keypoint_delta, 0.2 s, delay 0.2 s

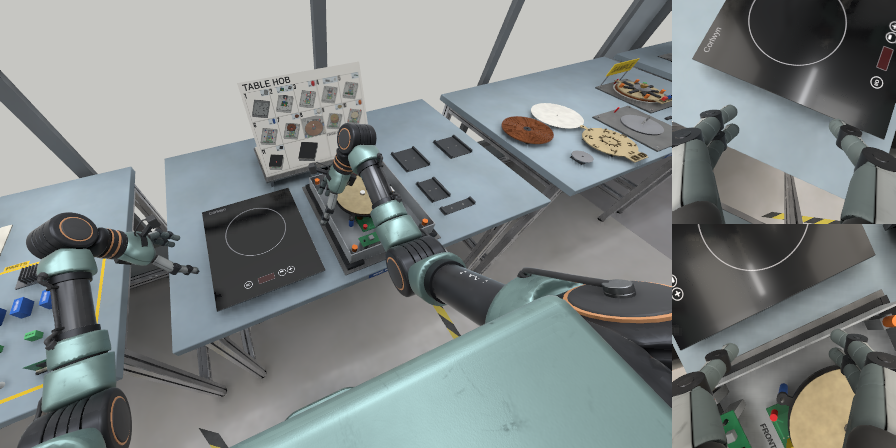R -34 579 520, -35 94 -4, -2 3 100, 102, tips 0 -60 145, 12 59 147, -12 59 147. L -397 580 349, 35 86 37, 69 2 -72, 102, tips 0 60 146, 12 -59 147, -12 -59 147. Base. Head -22 52. Camera 1537, 0 79 61, 100 0 0

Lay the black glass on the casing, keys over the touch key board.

R458534502531492471455494467t500500500i500500500m500499500 L508528547484503434530516479t500500500i500500500m500500500 B500500500
